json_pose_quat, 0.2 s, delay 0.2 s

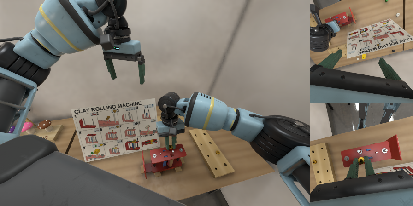R 372 30 166, -33 -18 -93, -51 86 1, 18. L 440 235 435, 0 0 -100, 0 100 0, 110. Base. Camera 135 26 617, 72 24 -65, 31 -95 0
{"right": {"position": [0.372, 0.030, 0.166], "rotation": [0.185, 0.260, -0.947, 0.045], "gripper": 0.018}, "left": {"position": [0.440, 0.235, 0.435], "rotation": [0.000, 0.000, -1.000, 0.001], "gripper": 0.110}, "base": [0.000, 0.000, 0.000]}

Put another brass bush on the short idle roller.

{"right": {"position": [0.372, 0.029, 0.159], "rotation": [0.184, 0.260, -0.947, 0.045], "gripper": 0.009}}
